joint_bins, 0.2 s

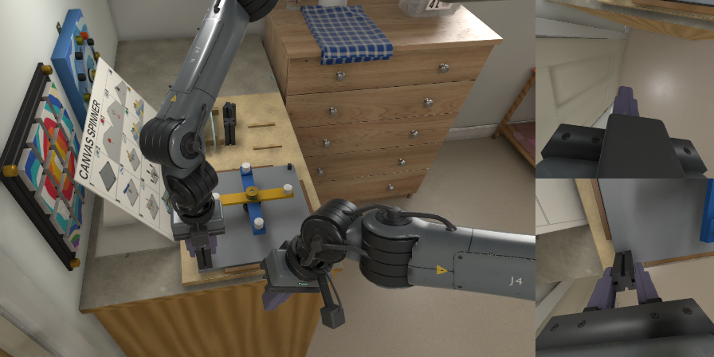R joints 50 -17 -102 32 -57 -20 47, 401 86 899, 0 -1 -100, -100 0 0, 31. L joints -26 40 -26 115 -7 -56 -37, 294 250 966, 37 -1 -93, -93 0 -37, 0. Torso joints 786. Base. Camera 373 506 1572, -16 -65 -74, -98 19 4

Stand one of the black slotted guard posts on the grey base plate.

128 128 128 128 128 128 128 116 128 128 128 128 128 128 128 0 128 128 128 128
